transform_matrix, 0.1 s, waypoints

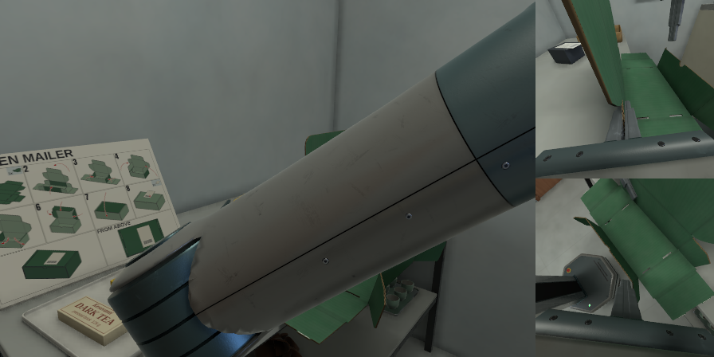R 390 -260 867, 6 32 -95, 70 -69 -19, 0. L 580 -41 797, -3 -85 -53, -100 1 4, 3. Base. Camera 160 586 1161, 63 -74 -24, -76 -65 1
right matrix: 0.711 0.700 0.064 0.390 0.650 -0.690 0.320 -0.260 0.268 -0.186 -0.945 0.867; gripper: 0.000
left matrix: 0.031 -0.999 -0.027 0.580 -0.529 0.007 -0.848 -0.041 0.848 0.041 -0.529 0.797; gripper: 0.003
base: 0.000 0.000 0.000

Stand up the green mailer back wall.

right matrix: 0.842 0.539 0.029 0.370 0.495 -0.792 0.356 -0.286 0.215 -0.285 -0.934 0.859
left matrix: 0.027 -0.999 -0.023 0.581 -0.539 0.005 -0.842 -0.041 0.842 0.035 -0.538 0.795; gripper: 0.000
